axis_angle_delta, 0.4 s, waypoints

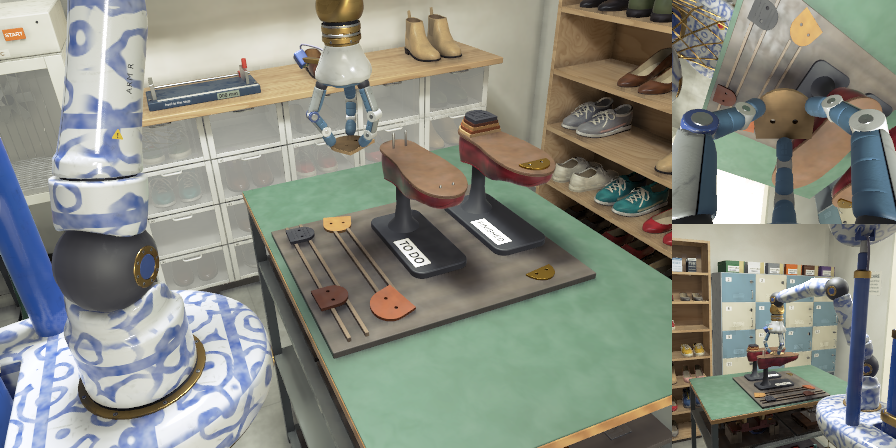R 440 228 234, 0 0 -100, 100 1 0, 46, tips 0 -29 147, 28 16 147, -28 16 147. Base. Camera 153 -591 566, 26 83 -50, 94 -34 -7

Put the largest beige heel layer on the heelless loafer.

position: 5.5 0.0 1.2; rotation: 0.00 0.01 -1.00 26.0; gripper: 3.1; thumb: 0.0 1.0 -0.3; index: -1.2 -0.7 -0.4; middle: 1.2 -0.7 -0.4
base: 0.0 0.0 0.0
